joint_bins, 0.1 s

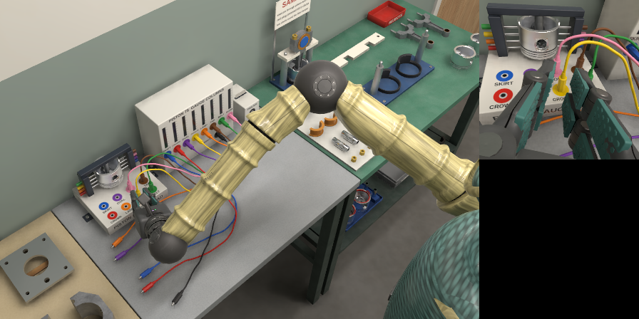R joints 119 -8 55 91 -120 -87 -44, 834 187 100, 84 -37 -39, -46 -87 -16, 20. Torso joints 471. Camera 131 654 1174, 41 -52 -75, -78 -63 0

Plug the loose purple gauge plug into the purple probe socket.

121 137 144 120 152 132 125 46 129
